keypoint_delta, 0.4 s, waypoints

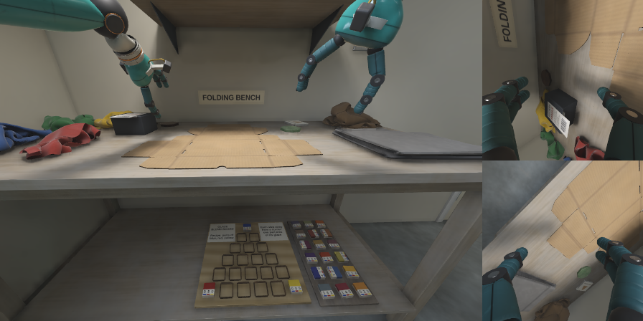R 187 6 372, -18 93 32, -78 -34 52, 107, tips 0 -64 146, 12 60 147, -12 60 147. L -270 23 579, -2 67 74, 3 74 -67, 107, tips 0 64 146, 12 -60 147, -12 -60 147. Base. Camera 965, 0 39 92, 100 0 0

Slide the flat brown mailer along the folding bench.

R483526592454496545561442580t500507500i500496500m500496500 L499502504500492508500505493t500495500i500502500m500502500 B500500500
